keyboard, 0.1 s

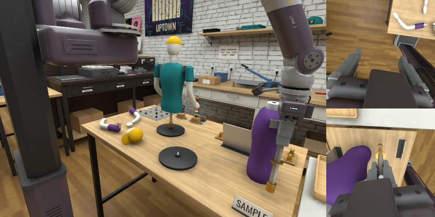R 350 232 449, 0 100 0, -50 0 -87, 16. L -541 -25 1093, 0 100 0, 70 0 -72, 94. Base. Camera 441, 0 30 95, 100 -2 0

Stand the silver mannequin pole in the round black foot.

R> a17 r4 w3 q10 x15 L> a1
